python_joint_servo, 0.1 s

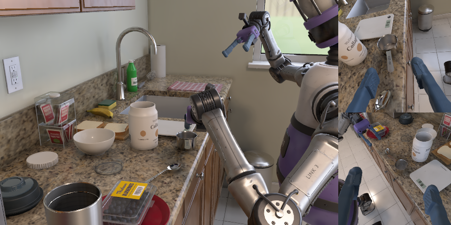R joints 62 70 -10 123 -60 82 19, 367 -248 1257, 39 74 -54, 73 -61 -30, 100. L joints 43 48 -25 122 -86 74 -22, 441 139 1074, 22 -80 -56, -97 -24 -5, 54. Torso joints 224. Camera 269 1133 1438, 25 -92 -31, -97 -26 -1
right.servo_j([1.089, 1.216, -0.183, 2.144, -1.052, 1.430, 0.328])
right.gripper.move(0.100)
left.servo_j([0.742, 0.833, -0.429, 2.134, -1.497, 1.285, -0.387])
left.gripper.move(0.054)
torso.move(0.224)

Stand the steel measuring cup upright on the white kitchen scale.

right.servo_j([1.087, 1.216, -0.181, 2.144, -1.051, 1.429, 0.326])
left.servo_j([0.766, 0.740, -0.521, 2.026, -1.561, 1.276, -0.424])
